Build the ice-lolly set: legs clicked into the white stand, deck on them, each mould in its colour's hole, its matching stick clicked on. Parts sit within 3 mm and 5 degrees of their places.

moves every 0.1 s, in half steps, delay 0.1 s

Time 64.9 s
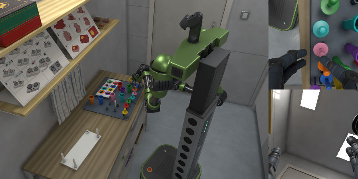C540 R565724620485402513576481438126t500425646i512574647m488574647e653764548 L504807625501600501407500537026t500522646i512479647m488479647e534776538

L381500427498472501500
L381498427498472501500
L378500426498470501500
L378500426499470503500
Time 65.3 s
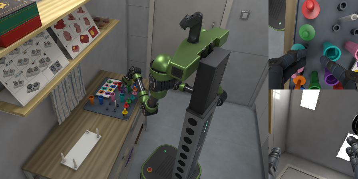C540 R565724620485402513576481438126t500425646i512574647m488574647e653764548 L481807612501600500402501518026t500522646i512479647m488479647e526777532

L379500428499470503500
L384500430501472502500
L400500439500476500500
L424500452500482500500
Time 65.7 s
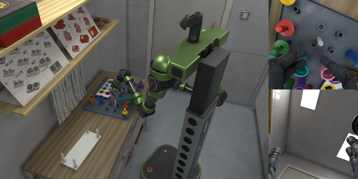C540 R565724620485402513576481438126t500425646i512574647m488574647e653764548 L463807601501600500400501503026t500522646i512479647m488479647e522777530

L455498470498488501500
hold
hold
L502498499501500502500
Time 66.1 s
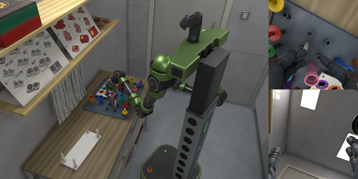C540 R565724620485402513576481438126t500425646i512574647m488574647e654764548 L455807596501600500400501496026t500522646i512479647m488479647e518777529

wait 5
L502498499
hold
hold
L520514501500504500500
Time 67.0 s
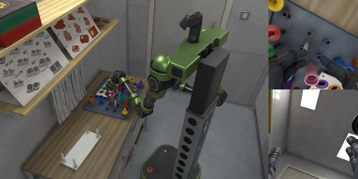C540 R565724620485402513576481438126t500425646i512574647m488574647e653764548 L455807596500600500400500496026t500522646i512479647m488479647e518777529

L534532504500506500500t500499500i500501500m500501500
L536552506500506500500t500497499i500502499m500503499
L525560504t500497500i500503500m500503500
L513558500t500497499i500502499m500502499
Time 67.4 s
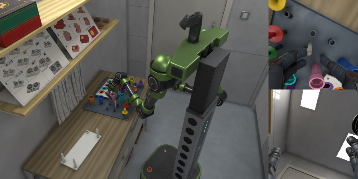C540 R565724620485402513576481438126t500425646i512574647m488574647e654764548 L459811597500600500400500499024t500521646i512480647m488480647e521778527

L506550498i500502500m500502500
L502532499t500499500i500501500m500501500
Lt500501500
hold
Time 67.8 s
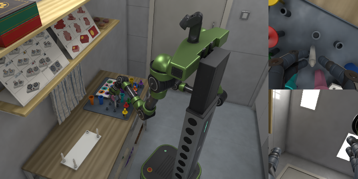C540 R565724620485402513576481438126t500425646i512574647m488574647e653764548 L460820597500600500400500499019t500518645i512482646m488482646e522779525

Lt500497500i500504500m500504500
Lt500496500i500505500m500505500
Lm500505500
L501498497t500496500i500505500m500505500
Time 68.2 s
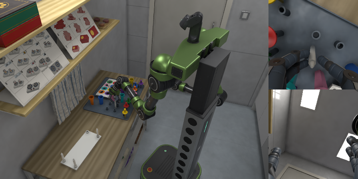C540 R565724620485402513576481438126t500425646i512574647m488574647e653764548 L460821598500600500400500499013t500516645i512486647m488486647e522779525

Lt500496500i500505500m500505500
L501498497500502500500t500496500i500505500m500505500
Lt500496500i500505500m500505500
Lt500501500i500500499m500505500
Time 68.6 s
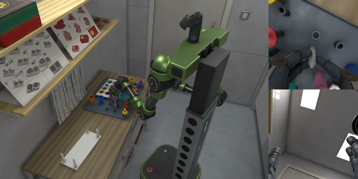C540 R565724620485402513576481438126t500425646i512574647m488574647e653764548 L460821598500600500400500500005t500513646i512490647m488491647e522779525

Lt500498499i500502499m500501499
hold
Lt500496499i500503499
hold
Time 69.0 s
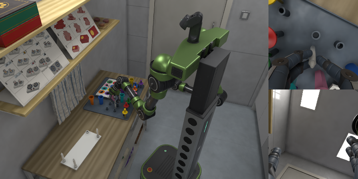C540 R565724620485402513576481438126t500425646i512574647m488574647e653764548 L460821597500600500400500500005t500513645i512490647m488492646e522779525

hold
L502474499
L501448497
L495420491500498500500
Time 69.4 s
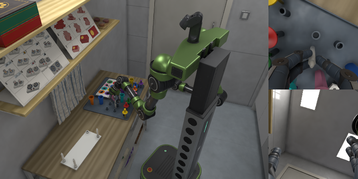C540 R565724620485402513576481438126t500425646i512574647m488574647e653764548 L460819597500600500400500500004t500512645i512490647m488491646e522779525

L487412477500494500500
L469424452500486500500
L451448426500480500500
L434476405500474500500
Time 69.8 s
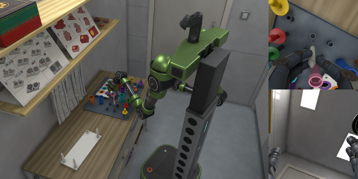C540 R565725620485402513576481438126t500425646i512574647m488574647e653764548 L457806593500600500400500495004t500512645i512490647m488491646e521778527

L426494393499470498500
L424504388497470499500
L422504388498470501500
L422506388498470501500
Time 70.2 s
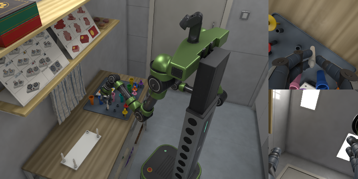C540 R565724620485402513576481438126t500425646i512574647m488574647e653764548 L445804575501600500402501478004t500512645i512490647m488491646e517779522

L422506388498468501500
L424506388498468501500
L424504388498470501500
L424504388498470501500
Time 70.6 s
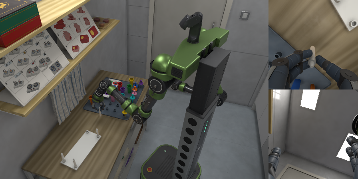C540 R565724620485402513576481438126t500425646i512574647m488574647e653764548 L429806554501600500409501459004t500512645i512490647m488491646e512779516

L424506388498470501500
L424508390498470501500
L427512395498470501500
L440520414498476501500
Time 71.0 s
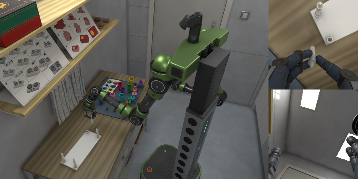C540 R565724620485402513576481438126t500425646i512574647m488574647e653764548 L417807537502600499416501445004t500512645i512490647m488491646e507777514

L457528437498482501500
L478524465
hold
hold
